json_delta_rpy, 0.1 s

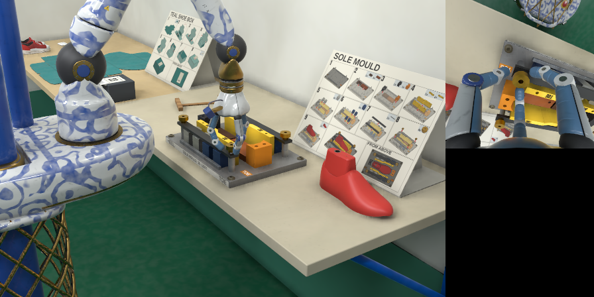R 394 -114 914, 0 0 -100, 17 98 0, 39, tips 0 -28 147, 24 14 147, -24 14 147. Base. Camera -317 -1254 1487, 47 79 -40, 85 -52 -1

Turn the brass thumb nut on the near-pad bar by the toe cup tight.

{"arm": {"rotation": {"roll": -0.2, "pitch": 0.0, "yaw": 13.0}, "grip": 0.28}}
